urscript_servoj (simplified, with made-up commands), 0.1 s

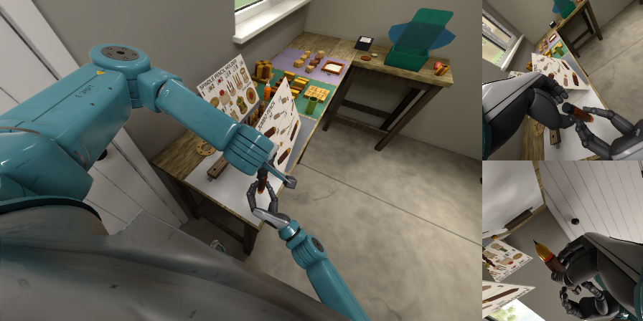R joints 4 12 -47 88 143 -28 128, 378 88 170, 86 47 22, -47 88 -2, 17, tips 16 29 124, 23 61 125, 6 61 125. L joints 89 32 -104 132 41 -90 107, 387 90 246, 0 0 -100, -100 -4 0, 37, tips 15 -21 124, 24 -73 125, 7 -73 125. Torso joints 420. Base. Head 25 53. Camera 103 31 668, 54 26 -80, 42 -91 0
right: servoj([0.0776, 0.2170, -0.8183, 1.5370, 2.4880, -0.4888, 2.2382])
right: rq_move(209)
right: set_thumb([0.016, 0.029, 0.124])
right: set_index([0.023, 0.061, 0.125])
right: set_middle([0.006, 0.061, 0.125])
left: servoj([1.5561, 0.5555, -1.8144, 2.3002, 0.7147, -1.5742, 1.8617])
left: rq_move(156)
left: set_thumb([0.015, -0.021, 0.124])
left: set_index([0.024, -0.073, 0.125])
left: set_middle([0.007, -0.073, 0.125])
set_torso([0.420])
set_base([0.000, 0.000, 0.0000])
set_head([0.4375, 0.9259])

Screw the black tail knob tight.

right: rq_move(248)
right: set_thumb([0.017, 0.049, 0.118])
right: set_index([0.022, 0.051, 0.122])
right: set_middle([0.005, 0.053, 0.121])
left: servoj([1.5333, 0.5013, -1.7859, 2.2709, 0.7547, -1.6904, 1.9764])
left: set_index([0.024, -0.072, 0.125])
set_head([0.4356, 0.9255])
